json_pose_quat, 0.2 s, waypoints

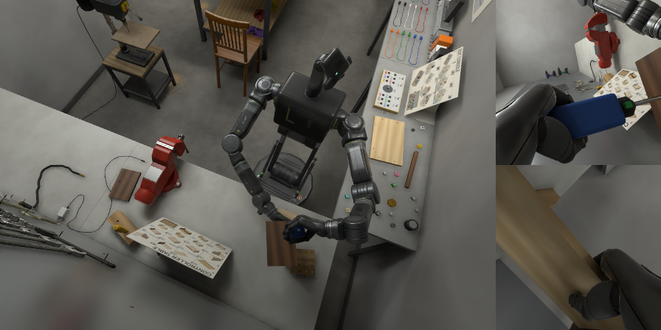R 594 202 192, 85 52 10, -49 84 -21, 8, tips 15 39 124, 20 64 125, 3 61 125, -13 58 121, -27 60 109. L 622 193 467, 78 -34 -52, 39 92 -2, 5, tips 12 -35 122, 21 -62 124, 5 -48 122, -12 -56 120, -28 -57 109. Base. Camera 799 133 1380, -35 -21 -91, -50 87 -1
{"right": {"position": [0.594, 0.202, 0.192], "rotation": [0.730, -0.250, 0.624, 0.124], "gripper": 0.008, "thumb": [0.015, 0.039, 0.124], "index": [0.020, 0.064, 0.125], "middle": [0.003, 0.061, 0.125], "ring": [-0.013, 0.058, 0.121], "little": [-0.027, 0.060, 0.109]}, "left": {"position": [0.622, 0.193, 0.467], "rotation": [0.478, 0.168, 0.856, -0.106], "gripper": 0.005, "thumb": [0.012, -0.035, 0.122], "index": [0.021, -0.062, 0.124], "middle": [0.005, -0.048, 0.122], "ring": [-0.012, -0.056, 0.120], "little": [-0.028, -0.057, 0.109]}, "base": [0.000, 0.000, 0.000]}

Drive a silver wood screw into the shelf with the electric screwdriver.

{"right": {"position": [0.594, 0.199, 0.189], "rotation": [0.729, -0.251, 0.625, 0.122], "gripper": 0.000, "thumb": [0.015, 0.078, 0.101], "index": [0.020, 0.040, 0.115], "middle": [0.005, 0.048, 0.119], "ring": [-0.012, 0.052, 0.119], "little": [-0.027, 0.059, 0.109]}, "left": {"position": [0.626, 0.193, 0.449], "rotation": [0.474, 0.171, 0.857, -0.106], "gripper": 0.000, "thumb": [0.020, -0.070, 0.105], "index": [0.020, -0.046, 0.119], "middle": [0.005, -0.043, 0.120], "ring": [-0.012, -0.053, 0.120]}}
